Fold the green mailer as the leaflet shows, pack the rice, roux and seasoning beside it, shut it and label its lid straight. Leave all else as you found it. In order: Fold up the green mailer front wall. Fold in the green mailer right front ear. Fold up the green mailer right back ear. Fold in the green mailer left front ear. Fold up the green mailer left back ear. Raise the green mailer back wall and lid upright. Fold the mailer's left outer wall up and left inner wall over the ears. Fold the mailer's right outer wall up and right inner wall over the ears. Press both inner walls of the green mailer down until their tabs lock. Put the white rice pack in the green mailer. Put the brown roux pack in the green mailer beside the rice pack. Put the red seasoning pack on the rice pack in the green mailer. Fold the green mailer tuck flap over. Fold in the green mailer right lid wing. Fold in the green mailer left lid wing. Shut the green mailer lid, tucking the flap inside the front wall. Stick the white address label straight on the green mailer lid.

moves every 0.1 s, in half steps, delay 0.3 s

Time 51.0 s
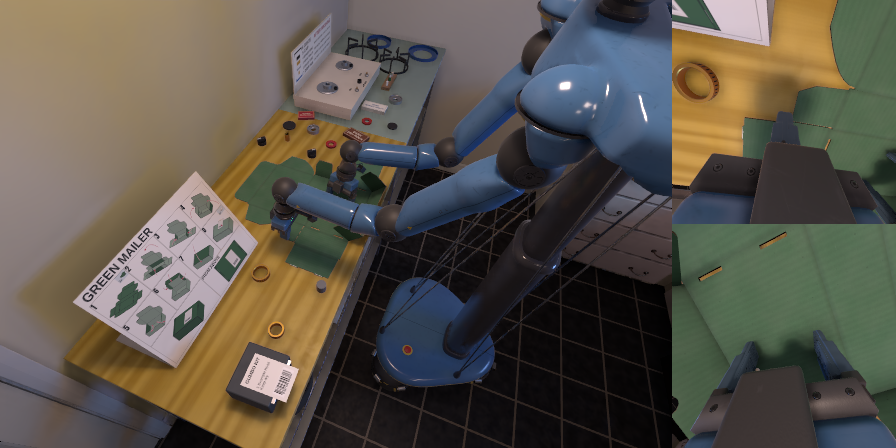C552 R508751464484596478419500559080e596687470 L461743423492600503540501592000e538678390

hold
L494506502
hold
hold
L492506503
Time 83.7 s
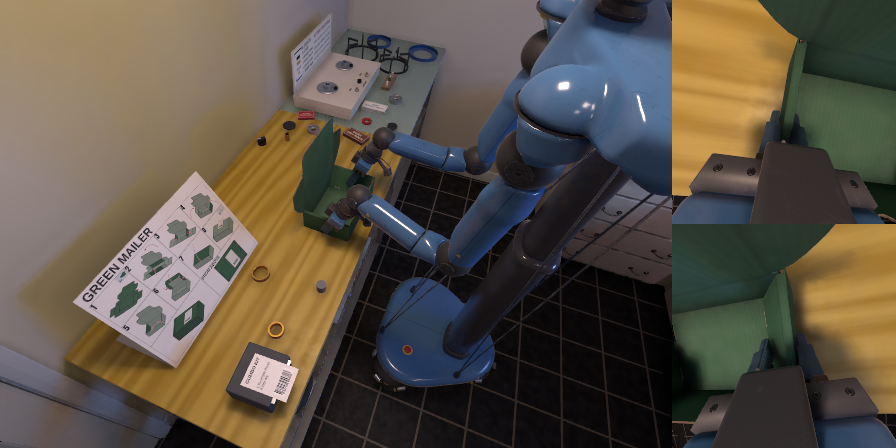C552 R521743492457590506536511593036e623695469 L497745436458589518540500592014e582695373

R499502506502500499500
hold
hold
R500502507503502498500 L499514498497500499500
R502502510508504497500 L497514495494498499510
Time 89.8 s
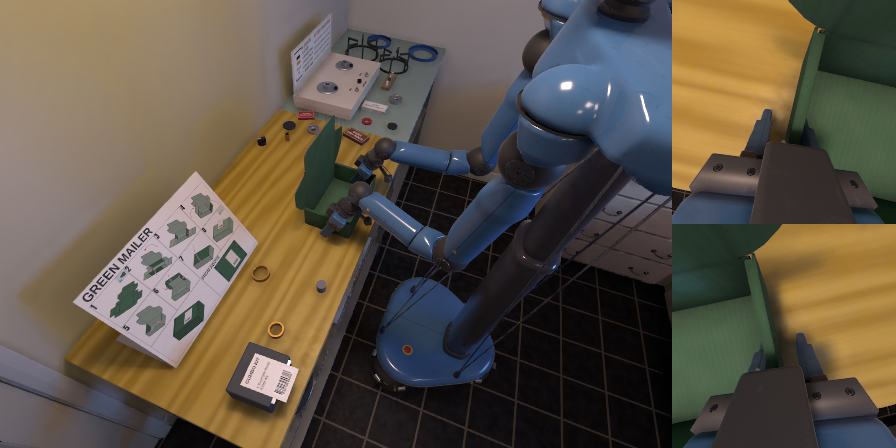C552 R525748500463589527544492589035e624694468 L497749436455589507535510593035e579694377

hold
R497528507 L494528492
R495520503 L497520495
R493504497502500503500 L499504503501502504500
R490486492499498506500 L503486508504504502500
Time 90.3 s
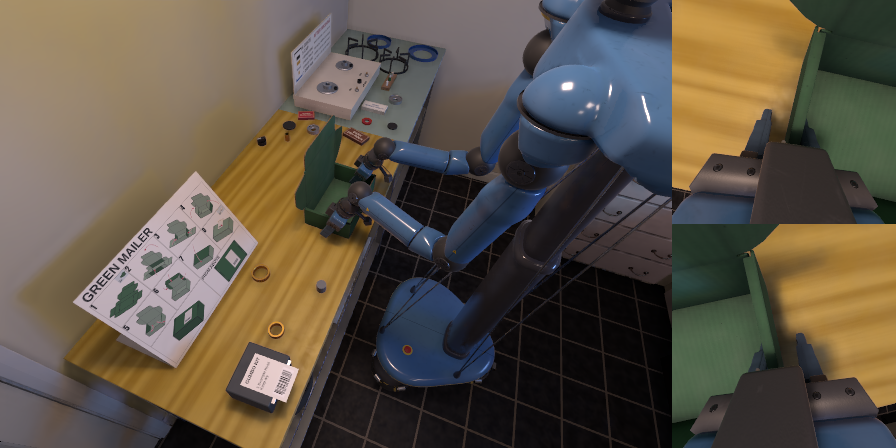C552 R525749500464589526544491589035e623695468 L497749436456589507535510593035e579694377

R489458488493498505500 L505456514510506498500
R492430489488496501500 L504426512511506495500
R497412492488496496500 L503408505508506490500
R507408500488498494504 L502402496501504487507
R535430522494506495500 L503404473498502490500
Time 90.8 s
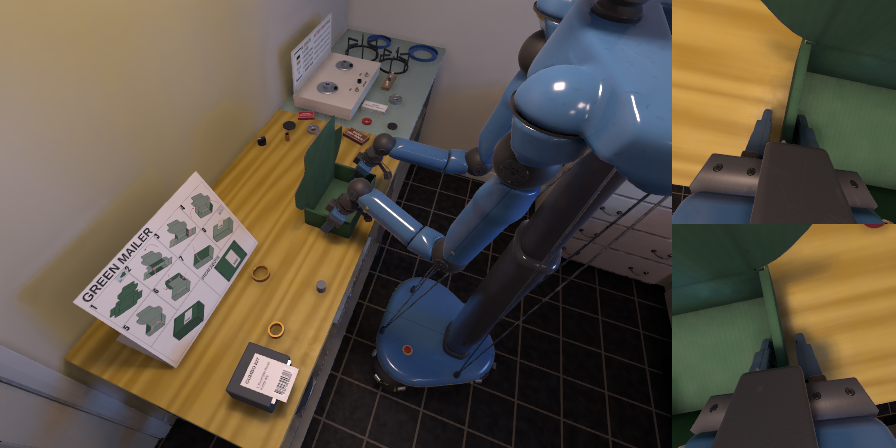C552 R523743498463590522542496590033e624695468 L497742438458590513538505592034e580695376

R566462542497514495508 L506414449498500494515
R585480548498518497500 L512418436499500496500
R590484549500518500512 L514420429499500496522
R591486551500518500500 L516422428500500500500
R591488551499520498504 L514426432499500503503
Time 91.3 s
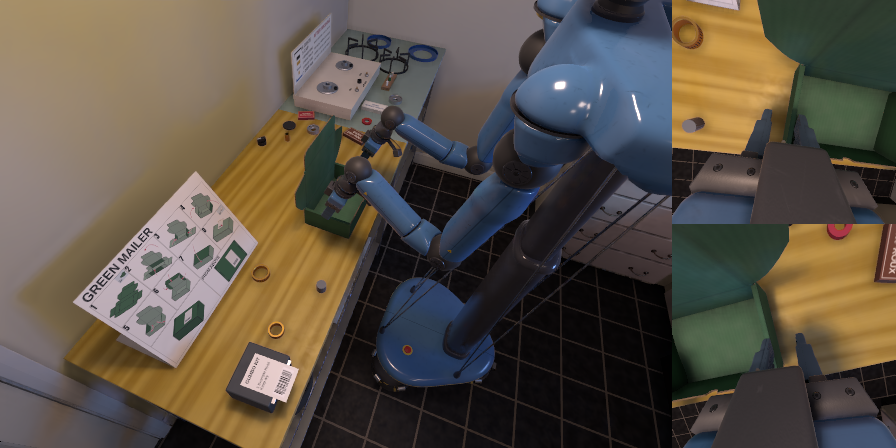C552 R533725503467593517547501588040e623695469 L499717431466593515541500591042e577694377

R590490552499520498500 L510444447502500506500
R588490553502520499505 L505464465503498508500
R590490552502520499500 L502484482
R591490551501520497504 L501494494501500502500
R590490552499520498500 L500498500
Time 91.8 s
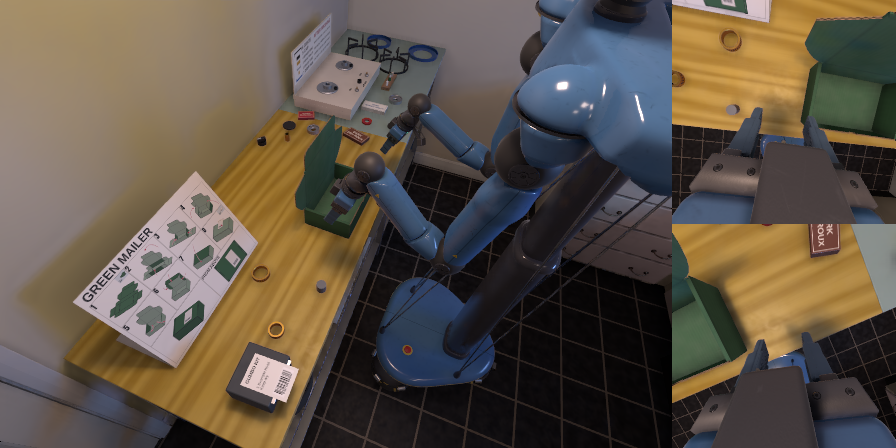C552 R558721517471593521562502579054e636695464 L502699414464592517541500591060e577694374

R590488552500520500504
R590488552502518499500
R591490554501518497504
R591490554501520497500
R591488554501520497504
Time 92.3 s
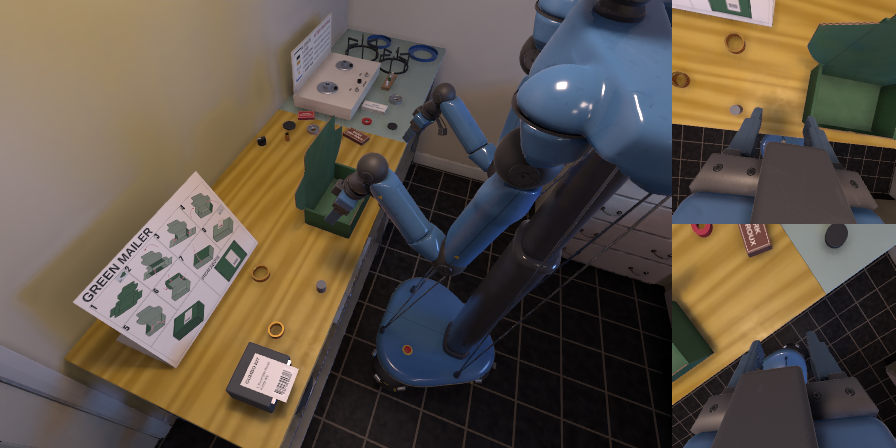C552 R583717531475593526575502566062e640694457 L502697413463591517541500591060e578695374

R590488552499520498500
R593488553499520498504
R593488553501520497500
R591488551501520497504
R591488554502520499500
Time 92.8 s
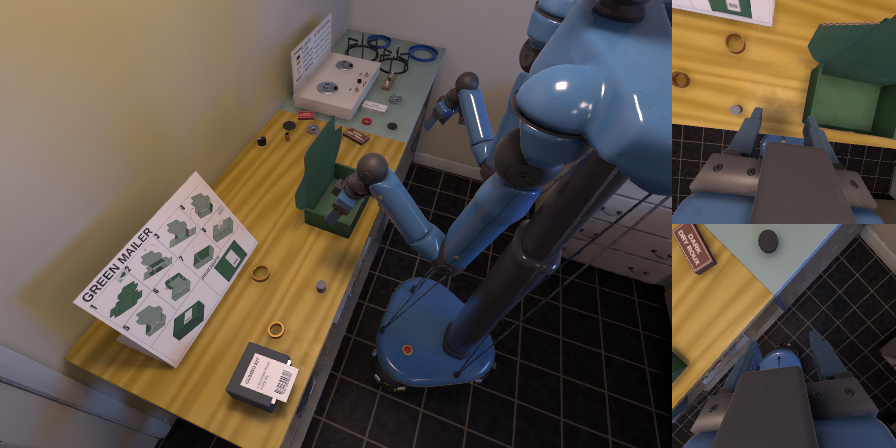C552 R607714545481594529586502552074e635695457 L502697413463591517541500591060e578695374

R591488554500520500504
R591488551499520498500
R587488549501518497500
R568490538501514497500
R544494525499510498500
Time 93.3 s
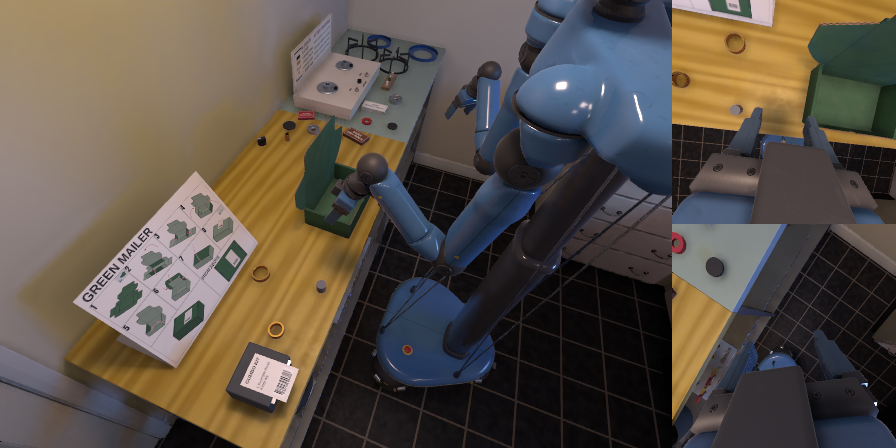C552 R632711559486594532594502535082e633695469 L502697413463591517541500591060e578695374

R521496512
hold
R500498500
R500500500
hold
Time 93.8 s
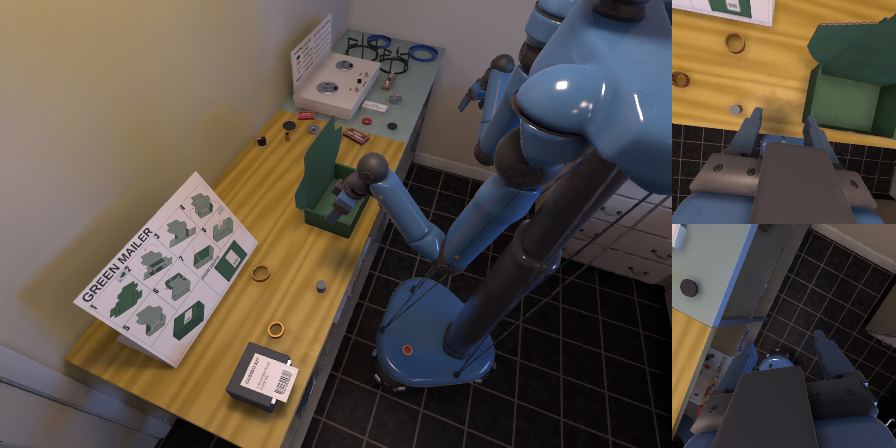C552 R645709566490594532596501527082e636694480 L502697413462591517541500591060e578695374

hold
R503500501 L502500499
L503498498
R502498499
hold
hold
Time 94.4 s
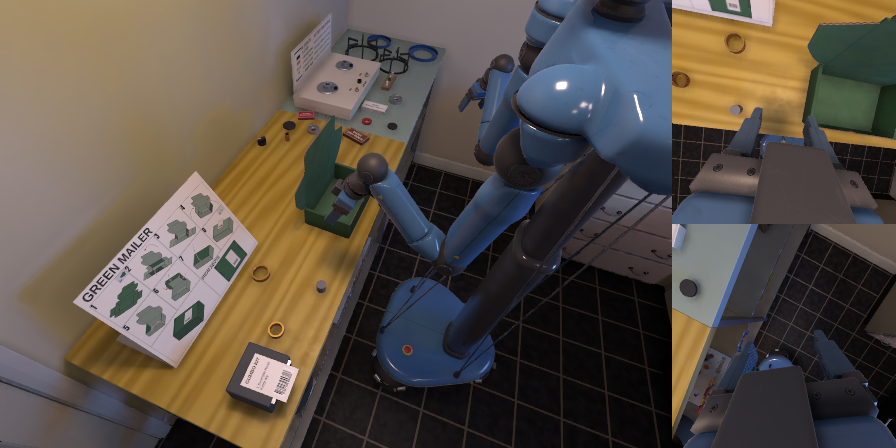C552 R646709566491594532596501527082e636694480 L502697413463591517541500591060e578695373

hold
B500499501
B499496505
L500500500 B498491510
B496487515
B494483519
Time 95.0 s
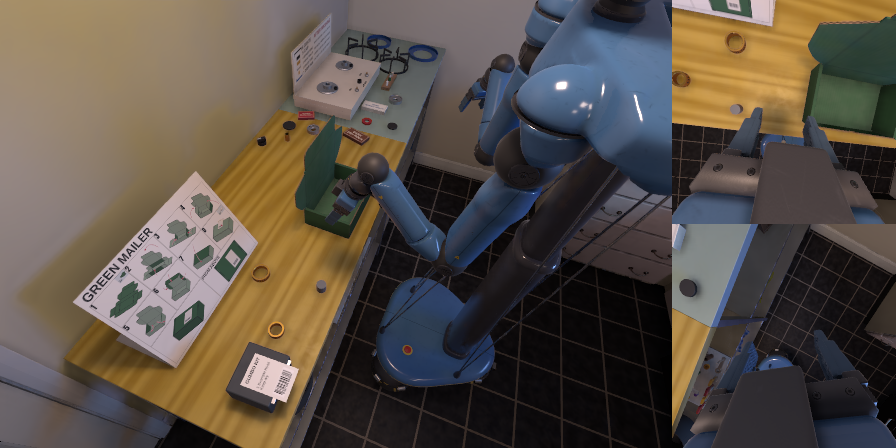C552 R646709566491594532596501527082e636694480 L503697412463591517541500591060e579695373

B493479524
B492475528
B491471532
B490468536
B489465540
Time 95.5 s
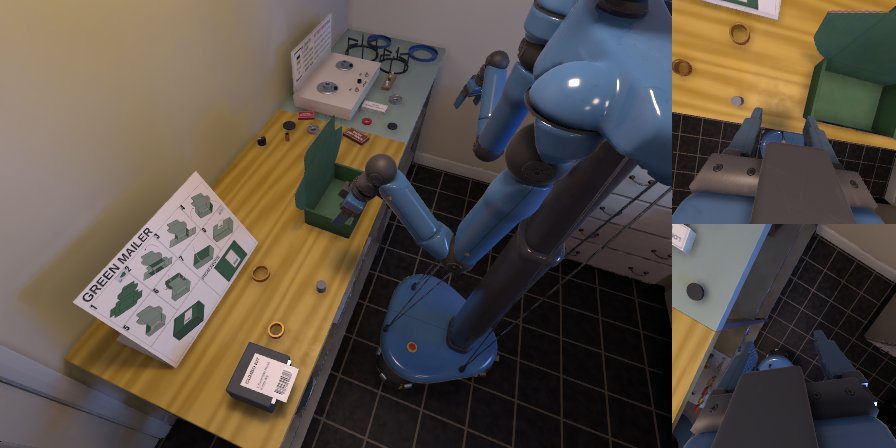C552 R641709573489594532595500533082e637694486 L508697410462591515535499594060e586695376

B489462544
B488460546
B488458548
B487456550
B487454552
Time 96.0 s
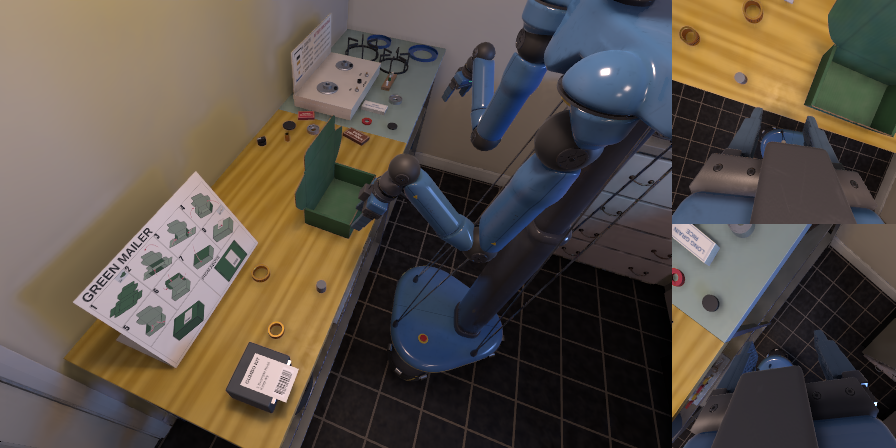C552 R630709587484594530589500546082e638694501 L521697408460591509521499598060e604695385

B486454553
B486453553
B486453553
B487453553
B487455553
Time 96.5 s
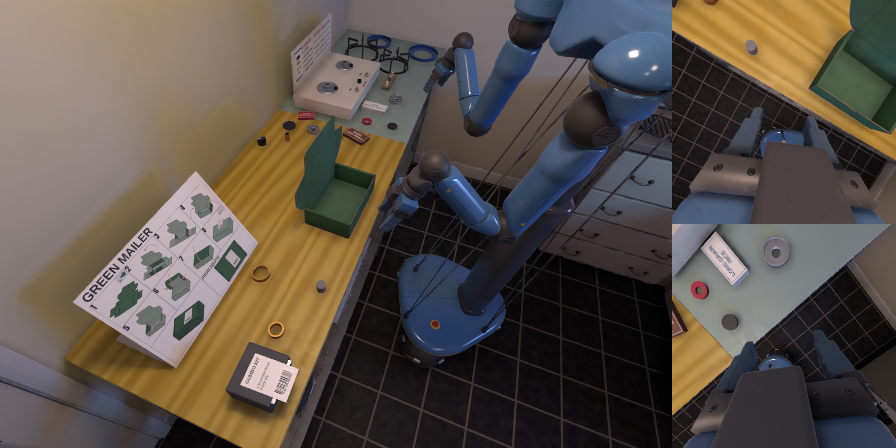C552 R611709604479594526578501562082e636694522 L540697407459591501502500600060e625695401

B487456551
B487457549
B488459546
B488462544
B489464541
